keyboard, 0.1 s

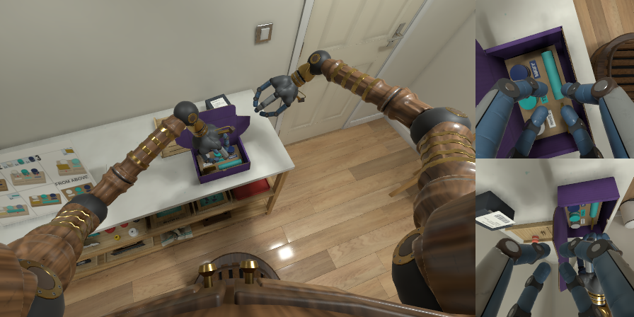R 97 671 664, -69 72 -8, -42 -50 -76, 26, tips 0 -23 179, 23 0 179, 0 23 179, -22 0 179. L -76 786 499, 33 94 4, 69 -22 -69, 35, tips 0 26 179, 27 0 179, 0 -28 179, -27 0 180. Base. Camera 919, 0 86 52, 100 0 0

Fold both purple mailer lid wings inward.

R> a6 f5 L> a12 r9 s3 i3 e3 x5 index -1 0 -1 ring 3 0 -1
